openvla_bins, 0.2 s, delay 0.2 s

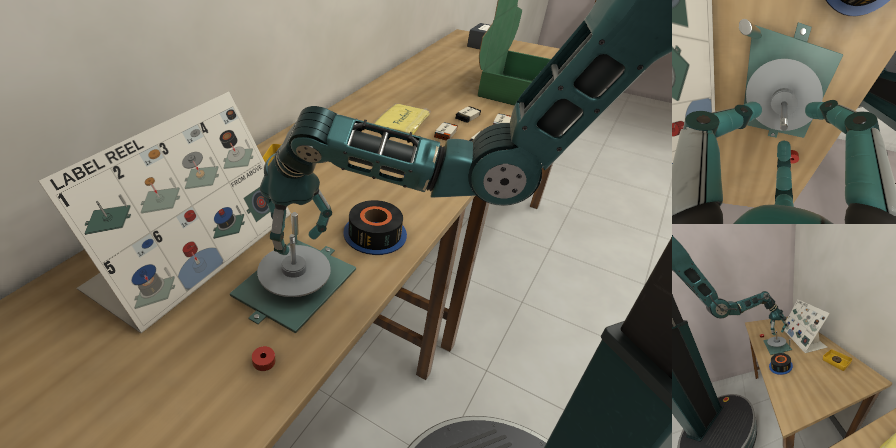R -79 19 890, -2 78 62, 66 48 -58, 59, tips 0 -38 151, 32 19 151, -33 19 152. Base. Camera 687, 1 -79 -62

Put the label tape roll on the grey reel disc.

153 115 147 127 133 133 200 128 118 128 135 133 128 120 133 128 128 128 128
